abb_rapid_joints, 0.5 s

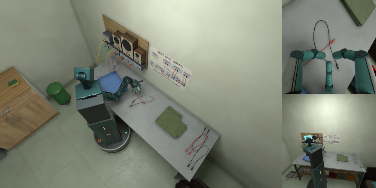R joints 73 29 120 -5 -106 135, 134 -465 150, -44 -30 -85, -71 70 12, 22, tips 0 -19 136, 17 10 137, -17 10 137. Torso joints 555. Base. Camera -752 -225 1620, 50 -15 -86, -29 -96 0
MoveAbsJ [73.2,29.1,119.7,-4.9,-105.6,135.1], vmax, fine, tool0;
g_MoveTo 22.0;
Set_thumb [0.0,-19.1,136.5];
Set_index [16.8,9.7,136.6];
Set_middle [-16.7,9.7,136.7];
Set_torso [555.4];
Set_base [0.0,0.0,0.0];

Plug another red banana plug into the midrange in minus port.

MoveAbsJ [80.0,24.5,105.8,-2.0,-95.8,129.1], vmax, fine, tool0;
g_MoveTo 22.3;
Set_thumb [0.0,-18.9,136.8];
Set_index [16.5,10.0,136.6];
Set_middle [-16.5,9.9,136.7];
